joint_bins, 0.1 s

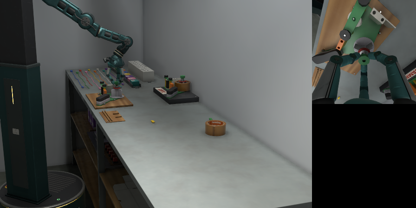R joints 63 47 22 -13 -107 -19, 262 -403 909, 0 0 -100, 73 -68 0, 24, tips 0 -20 153, 18 10 153, -18 10 152. Torso joints 835. Base. Camera -2024 -1818 1526, 86 43 -27, 45 -89 0

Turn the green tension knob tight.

127 124 137 123 125 120 41 128 126 128 130 129 129 126 129 129 128 128 128 128
